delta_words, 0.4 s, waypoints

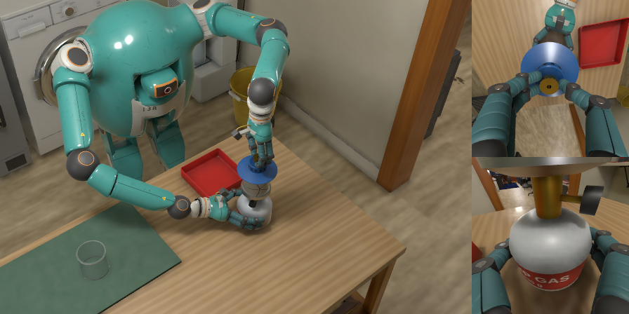R 92 1424 1177, 93 27 24, 25 -1 -97, 101, tips 0 -59 146, 12 58 147, -12 59 147. L 95 1203 1179, 1 100 0, -45 1 90, 24, tips 0 20 146, 12 -21 147, -12 -20 147. Base. Camera 1469, 2 71 70, 100 -3 0

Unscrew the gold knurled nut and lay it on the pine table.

R left 2 down 8 tipnear 1 close 15t500535499i500474500m500472500 L right 1 down 1 cw 16 close 21t500481492i500514495m500516494 B500500500
